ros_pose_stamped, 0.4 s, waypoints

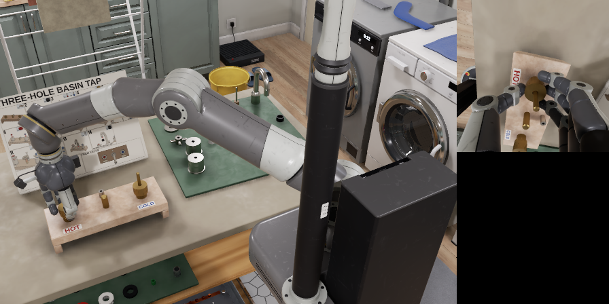R 540 522 103, -1 0 -100, 99 13 -1, 35, tips 0 -25 175, 30 17 177, 0 33 179, -30 17 177. Base. Camera -552 558 1054, 71 -35 -61, -45 -89 -2
pose: {position: {x: 0.5402, y: 0.5215, z: 0.1033}, orientation: {x: -0.660, y: -0.752, z: 0.002, w: 0.003}}
gripper: {position: 0.0350}
thumb: {thumb_x: 0.0000, thumb_y: -0.0253, thumb_z: 0.1754}
index: {index_x: 0.0303, index_y: 0.0174, index_z: 0.1766}
middle: {middle_x: 0.0000, middle_y: 0.0329, middle_z: 0.1786}
ring: {ring_x: -0.0303, ring_y: 0.0171, ring_z: 0.1766}
base: {forward: 0.0000, left: 0.0000, turn_left: 0.000}

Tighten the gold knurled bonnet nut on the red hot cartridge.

pose: {position: {x: 0.5419, y: 0.5249, z: 0.1030}, orientation: {x: -0.915, y: -0.404, z: 0.002, w: 0.001}}
gripper: {position: 0.0200}
thumb: {thumb_x: 0.0000, thumb_y: -0.0203, thumb_z: 0.1734}
index: {index_x: 0.0303, index_y: 0.0181, index_z: 0.1766}
middle: {middle_x: 0.0000, middle_y: 0.0241, middle_z: 0.1767}
ring: {ring_x: -0.0303, ring_y: 0.0174, ring_z: 0.1766}
base: {forward: 0.0001, left: 0.0000, turn_left: -0.001}
